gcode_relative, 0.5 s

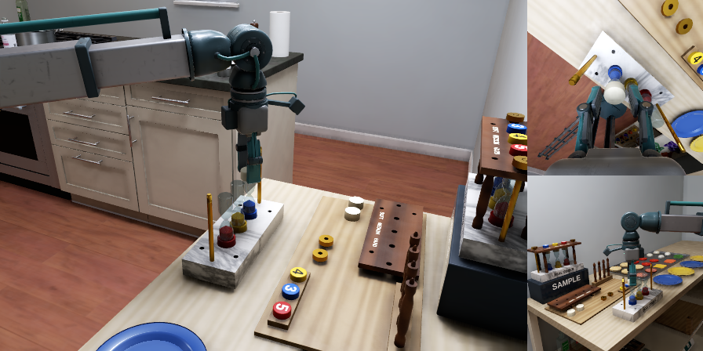R 598 458 138, 0 1 -100, 71 -70 -1, 43. Base. Camera 936 -220 488, -37 82 -43, 91 42 1

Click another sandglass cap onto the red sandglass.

G91 G1 X18.3 Y13.0 Z59.4 A-0.3 B-0.6 C0.0 S42.8
